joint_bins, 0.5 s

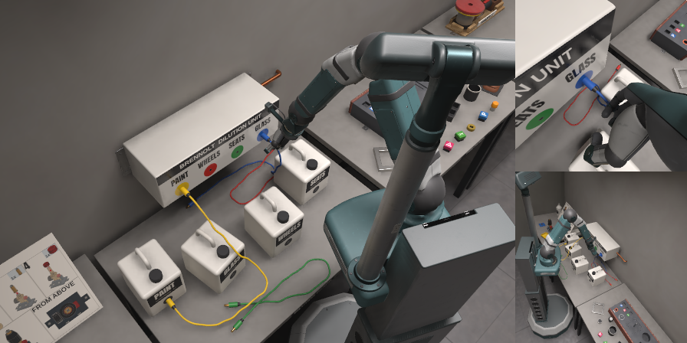R joints -26 28 126 8 87, 465 235 308, -6 64 -77, 55 -62 -56, 17, tips 17 24 106, 17 70 107, 6 44 74. Torso joints 824. Base. Camera -454 564 1469, 58 -18 -79, -30 -95 0

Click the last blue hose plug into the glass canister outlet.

104 169 123 66 88 47 128 128 128 128 128 128 128 128 128 128 128 128 128
